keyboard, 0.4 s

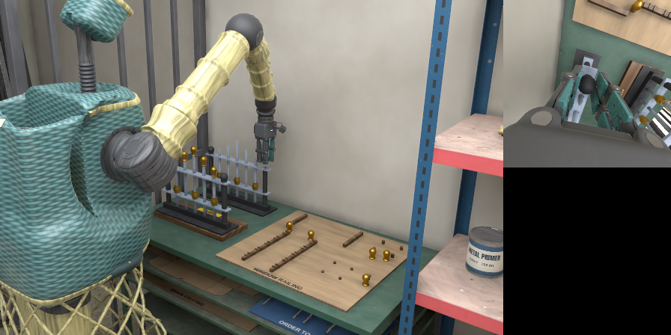R 58 678 2048, 1 100 0, -64 0 -77, 26. Base. Camera 915, 0 33 94, 100 0 0

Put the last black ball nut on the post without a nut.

> a1 f6 s1 i1 x25
